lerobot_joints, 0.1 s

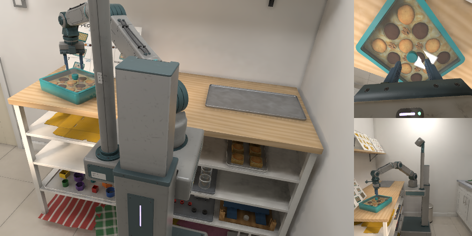R joints -55 54 3 54 -3 73 26, 430 564 127, 0 0 -100, 54 -84 0, 56. Torso joints 533. Base. Camera -745 -190 630, 85 16 -50, 22 -97 6
{"j1.pos": -55.1, "j2.pos": 53.5, "j3.pos": 3.5, "j4.pos": 53.9, "j5.pos": -2.6, "j6.pos": 72.6, "j7.pos": 25.6, "grip.pos": 51, "t1.pos": 532.5, "forward.pos": 0.0, "left.pos": 0.0, "turn_left.pos": 0.0}

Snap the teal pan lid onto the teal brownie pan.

{"j1.pos": -54.8, "j2.pos": 46.5, "j3.pos": 3.6, "j4.pos": 60.8, "j5.pos": -2.5, "j6.pos": 72.8, "j7.pos": 25.7, "grip.pos": 51, "t1.pos": 532.6, "forward.pos": 0.0, "left.pos": 0.0, "turn_left.pos": 0.0}
